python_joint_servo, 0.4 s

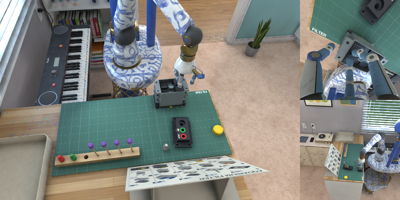R joints -31 8 10 114 -3 58 132, 347 239 148, 1 -2 -100, 2 -100 2, 37, tips 0 -52 152, 14 6 148, -12 5 147. Torso joints 515. Base. Camera 959 6 873, -59 9 -81, 12 99 2
arm.servo_j([-0.543, 0.147, 0.181, 1.995, -0.057, 1.014, 2.305])
arm.gripper.move(0.037)
arm.move_thumb(0.000, -0.052, 0.152)
arm.move_index(0.014, 0.006, 0.148)
arm.move_middle(-0.012, 0.005, 0.147)
torso.move(0.515)
base.move(0.000, 0.000, 0.000)

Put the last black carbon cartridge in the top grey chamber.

arm.servo_j([-0.545, 0.169, 0.180, 2.025, -0.064, 0.962, 2.311])
arm.gripper.move(0.035)
arm.move_thumb(0.000, -0.053, 0.152)
arm.move_index(0.012, 0.005, 0.147)
arm.move_middle(-0.009, 0.005, 0.147)
